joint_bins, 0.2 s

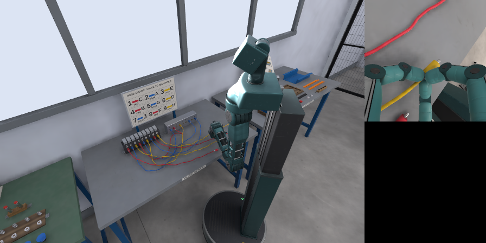R joints 59 -11 128 -7 -82 135, 149 -294 38, -45 -32 -83, -84 47 27, 5, tips 0 -11 137, 8 5 133, -10 6 137. Torso joints 717. Base. Camera 143 743 1030, 23 -75 -62, -97 -23 -8

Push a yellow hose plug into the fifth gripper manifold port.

125 129 128 128 127 125 0 128 128 128 128 128 128 128 128 128 128 128 128 128
